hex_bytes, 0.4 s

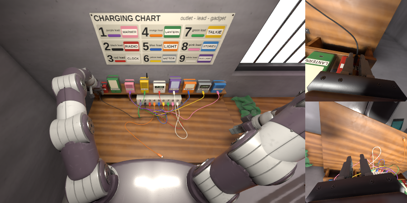R 418 594 279, -21 95 23, -87 -7 -48, 25. L -372 665 597, 0 96 29, -100 0 0, 21. Base. Head 0 52. Camera 1622, 0 79 61, 100 0 0

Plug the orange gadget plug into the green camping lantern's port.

800800800800800800BC98187FE7C2800800800C7B7FC800802800800
